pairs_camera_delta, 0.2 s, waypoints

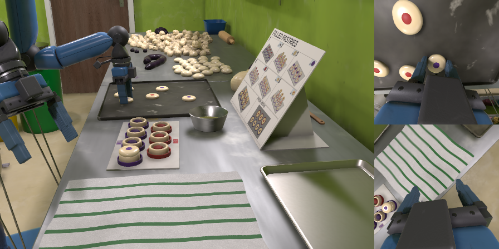R -249 34 697, 49 87 2, -53 32 -79, 94. L -223 -97 1436, 7 93 36, -17 36 -92, 47. Base. Camera 456, -1 -93 -37

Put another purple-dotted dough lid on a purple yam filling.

L: position x=+0 y=-3 z=-1 grip=-1 | base forward=+0 left=+0 turn_left=+0.0
